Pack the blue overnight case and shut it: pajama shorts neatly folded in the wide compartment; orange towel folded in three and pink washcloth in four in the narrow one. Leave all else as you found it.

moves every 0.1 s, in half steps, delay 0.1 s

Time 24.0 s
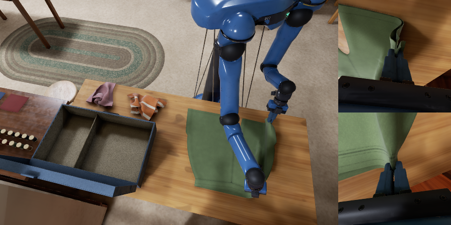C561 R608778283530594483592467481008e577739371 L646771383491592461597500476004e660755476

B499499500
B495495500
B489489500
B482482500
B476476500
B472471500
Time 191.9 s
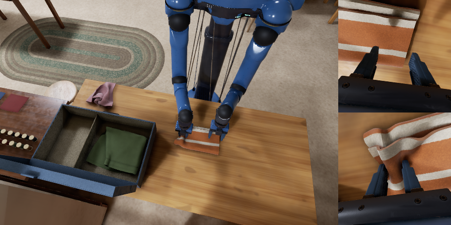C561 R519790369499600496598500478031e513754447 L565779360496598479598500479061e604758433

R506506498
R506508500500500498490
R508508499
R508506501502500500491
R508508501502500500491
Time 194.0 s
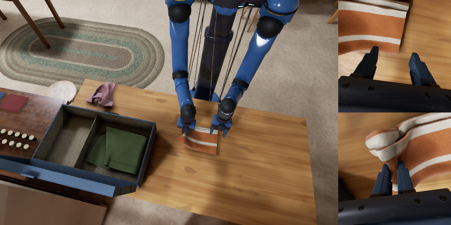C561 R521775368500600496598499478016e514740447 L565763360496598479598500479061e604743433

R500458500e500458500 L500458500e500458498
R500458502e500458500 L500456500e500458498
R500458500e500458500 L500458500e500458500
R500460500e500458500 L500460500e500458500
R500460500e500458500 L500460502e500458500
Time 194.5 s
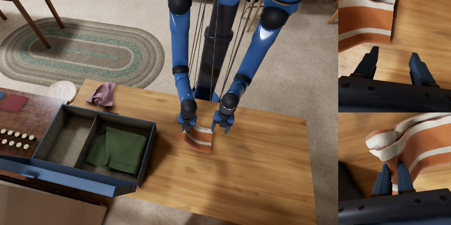C561 R521764369500600496598499478016e514729447 L565751360496598479598500479061e604732433

R500458500e500458500 L500458502e500458500
R500456500e500458498 L502458500e500458500
R500458500e500458500 L502460500e500458500
R500468502e500460502 L500468500e502460502
R500480502e500468504 L500480500e502468504
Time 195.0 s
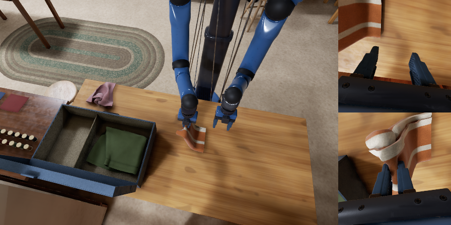C561 R521752368500600496598499478016e514717447 L565740360496598479598500479061e604720433

L500492502
R500498500 L500498502
hold
hold
hold
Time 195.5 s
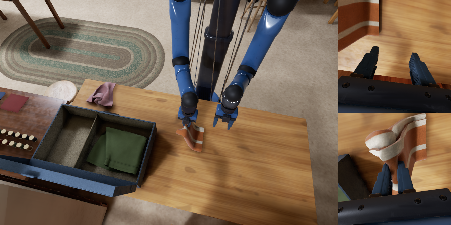C561 R521750368500600496598499478016e514713447 L565738360496598479598500479061e604716433

hold
hold
R500496500 L500498500
R500486498496502502500
R498476494492504501500
R497464490488504503500
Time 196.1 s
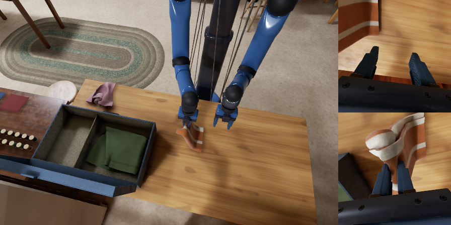C561 R521748368499600494597500477016e514713447 L565737360496598479598500479061e604716433

R495454486486506505500
R496448480482508505500
R494446475478510504500
R492448475480512502500
R492454475484516501500
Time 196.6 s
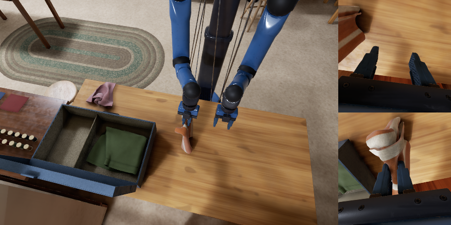C561 R520735363494597478595499470016e514713447 L565737360496598479598500479061e604716433

R490458473488520497500
R488460473491524493493
R486464473493526493493
R484466471493524493493
R482468470495524494500
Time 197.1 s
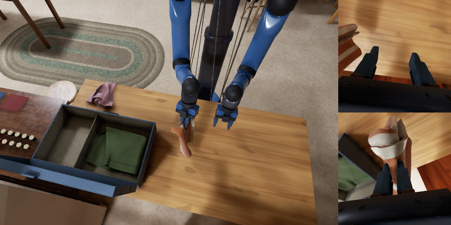C561 R517724355493595470587491451014e514711441 L565737360496598479598500479061e604716433

R481468468495526492500
R481470468493526491500
R481472468493526493500
R480474470493526493500
R478476470493526493500
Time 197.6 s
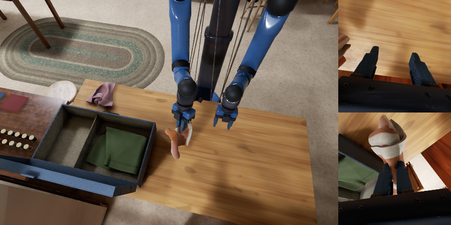C561 R511716346492594467572482433013e513706433 L565737360496598479598500479061e604716433

R478480472493526493500
R478480472493526493500
R478482474497526492500
R478482476499526490500
R478484478499526490500
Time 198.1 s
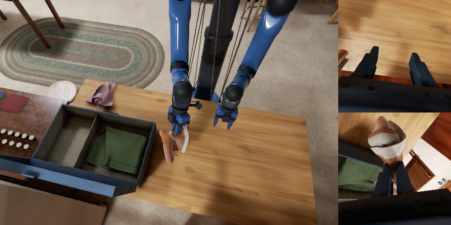C561 R505711339490593465552474418013e511702426 L565737360496598479598500479061e604716433

R476484478499526492500
R476484478501526492500
R476484478501526490500
R474484478499524490500
R474486480499526490500
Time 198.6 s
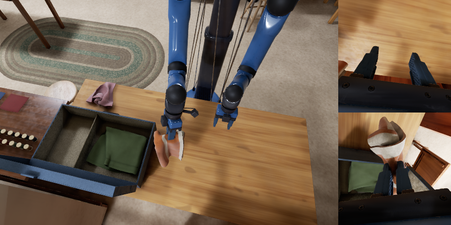C561 R499707332490594467528471408013e508696419 L565737360496598479598500479061e604716433

R472488480499526490500
R472486480499526492500
R471488482501526492500
R471490482501526490500
R469492481499526490500
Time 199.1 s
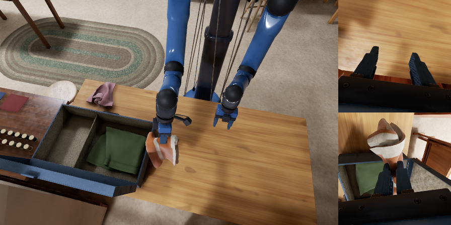C561 R491704327491595470503470405012e504690413 L565737360496598479598500479061e604716433

R469492481499526492500
R471494484499524492500
R475496488499520492500
R481496490498516494500
R487498493500512496500
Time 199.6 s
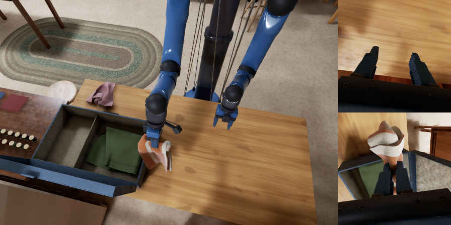C561 R483703322492595471480470407012e500685409 L565737360496598479598500479061e604716433

R494498498
R498498500
R500498500500502500500
hold
hold
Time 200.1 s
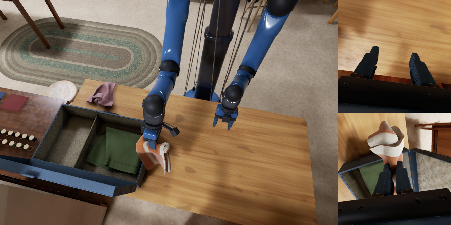C561 R482703321492596472476471407012e498683408 L565737360496598479598500479061e604716433

hold
hold
hold
hold
hold
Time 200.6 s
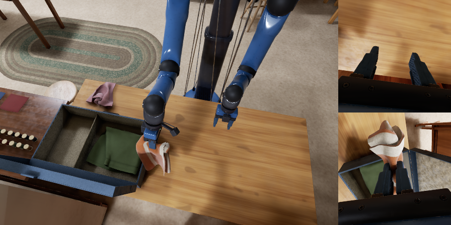C561 R482703321492596472476471407012e498683408 L565737360496598479598500479061e604716433

hold
hold
hold
hold
hold
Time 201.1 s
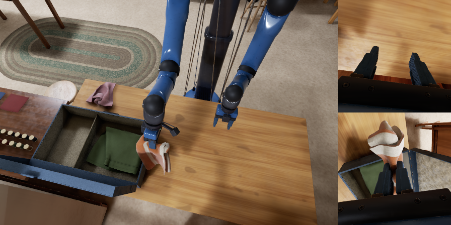C561 R482703321492596472476471407012e498683408 L565737360496598479598500479061e604716433

hold
hold
hold
hold
hold
hold
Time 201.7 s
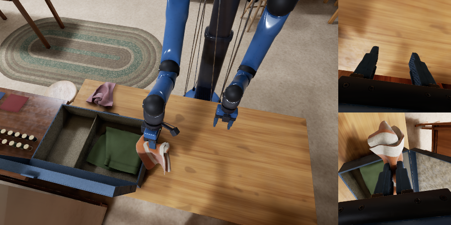C561 R482703321492596472476471407012e498683408 L565737360496598479598500479061e604716433

B500496500
B501489500
B501481500
B502474500
B502466500
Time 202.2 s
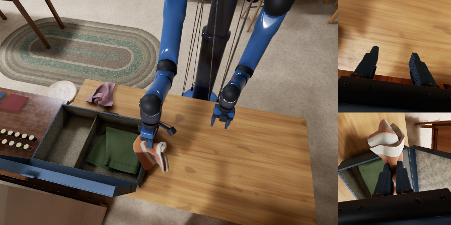C561 R477703322492596472476471407012e494683408 L560737361495598479598500479061e600716434

B503460500
B503454500
B503449500
B503445500
B504442499
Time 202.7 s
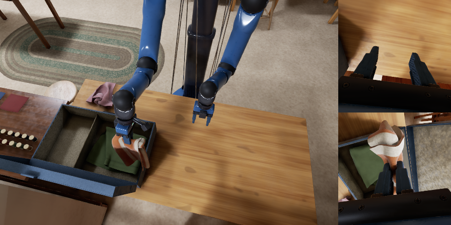C561 R452703327492596472476471407012e472683413 L536737366496598479598500479061e577716439

B504438499
B504436500
R498500502 B504435500
B504436500
B504437500
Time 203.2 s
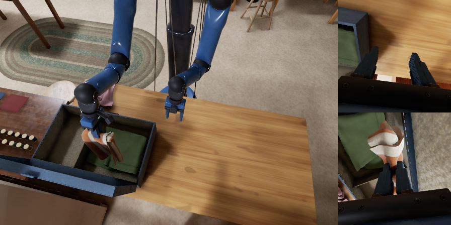C561 R417703334492596472476471407012e438683420 L501737372496598479598500478061e544716445

B504439500
B504442500
B504446500
B503451499
B503456499
